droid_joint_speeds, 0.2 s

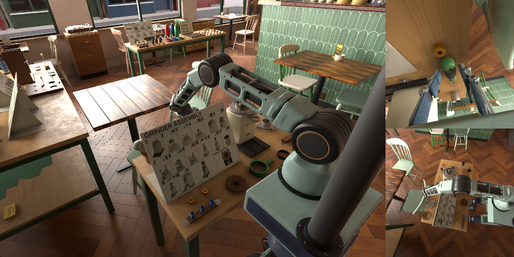R joints -6 73 -5 64 -41 53 -60, 657 -131 38, 3 -60 -80, 100 5 0, 48. Torso joints 422. Base. Camera -136 486 734, 68 -46 -57, -58 -82 -3

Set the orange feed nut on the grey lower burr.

[0.19, -0.21, 0.07, 0.02, 0.10, 0.11, -0.21, 0.65, 0.000, 0.000, 0.000, 0.00]
